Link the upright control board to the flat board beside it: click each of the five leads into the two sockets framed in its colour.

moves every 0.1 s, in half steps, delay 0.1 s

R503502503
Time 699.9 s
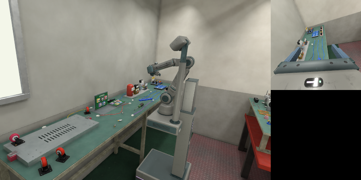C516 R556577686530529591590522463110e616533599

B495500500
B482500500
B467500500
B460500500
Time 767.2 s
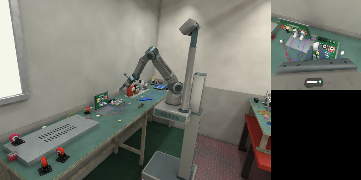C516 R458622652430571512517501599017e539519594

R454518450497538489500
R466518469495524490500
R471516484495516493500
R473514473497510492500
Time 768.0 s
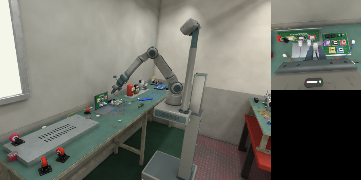C516 R442627633447580527545499589017e537518613

R455538448489498485500
R456548457491498486500
R462550468492498490500
R472546483497500494500
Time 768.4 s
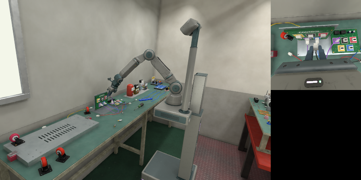C516 R434635624455587522544500590017e528528620

R480538498499500499500
R487526505
R493514507
R496504504
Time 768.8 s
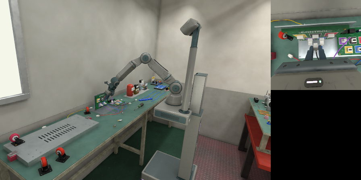C516 R429642623457588521544500590017e524533621

hold
hold
hold
hold
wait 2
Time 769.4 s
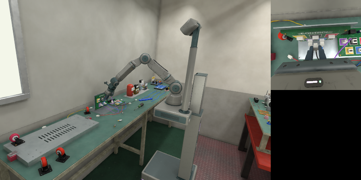C516 R429642623457588521544500590017e524533621

R502502504
hold
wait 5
R500500503
R500498503500502500500
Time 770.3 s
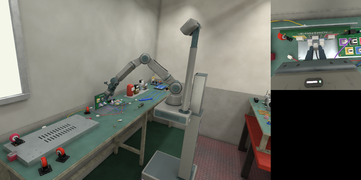C516 R429642623457587521544500590017e524533621

R499496504
R495494506499504499500
R492494509
R489498509497502500500
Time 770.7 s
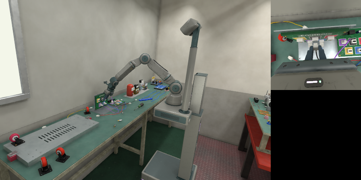C516 R427641624458588522546500589017e523534622

R486500509
R485500511
R481500515
R477500517
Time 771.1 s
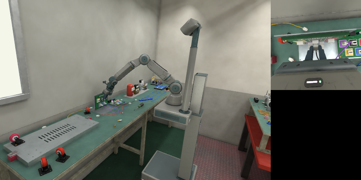C516 R425641625459589521547501589017e522536625

R475500515
R478500515
hold
hold
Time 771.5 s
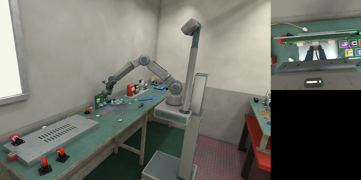C516 R424641626460589521547500588018e521538626

R485500511
R492500509
R499500504
R503498503
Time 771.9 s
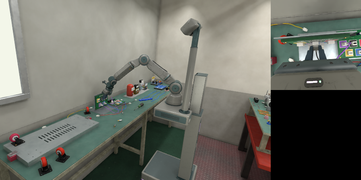C516 R424641626458589521547501589018e522536625

R504498501
hold
hold
R503498503501500501510
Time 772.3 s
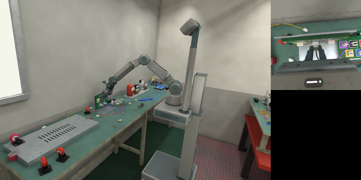C516 R424641626458588521546501589018e522536624

hold
hold
R504502501
R503502500
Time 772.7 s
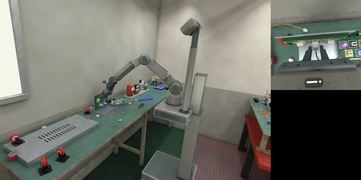C516 R425640626457588521546501589028e522535624

hold
R501502501
hold
hold
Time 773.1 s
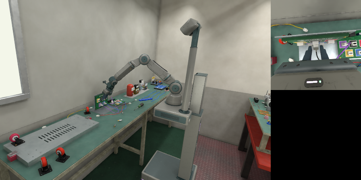C516 R425641626457588521546501589028e522535624

R504498501
R507492501
R514478499500502500500
R523466502500504500500
R536452511501510501500
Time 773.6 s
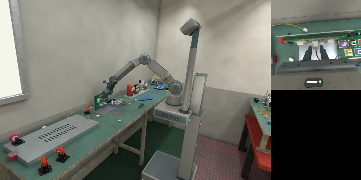C516 R426638625457588522547501588028e525532623

R551450525501518501505
R563454544502528504500
R574464562505536507500e536460460
R581478580507544507500e529468456
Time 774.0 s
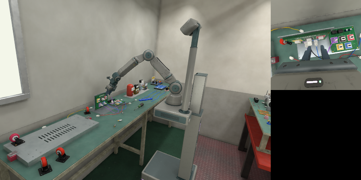C516 R437628632459586529560501580033e534522620

R586488587507548507500e521478462
R588496594507550504500e514486470
R589500595507550504500e507492474
R589502592509552505500e502496480
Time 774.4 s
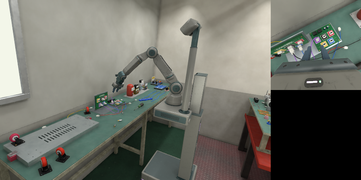C516 R454625650468583546583501556033e540517615

R589502592510552504500e498500487
R588502594510550501500e494504492
R588502594510550501500
R588506591510550501500
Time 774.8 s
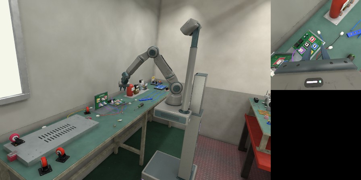C516 R471625669486579559597501523033e540517615

R586512590510550501500
R583524587508548500500
R577540581508544497500
R568558573508540497500
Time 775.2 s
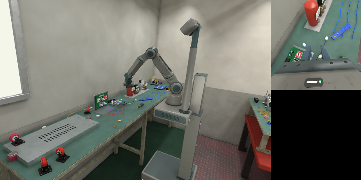C516 R488629688507575565599501488033e535521620

R561572567507536498500
R554582557506530500500
R546584547504526498500
R536578538504520498500
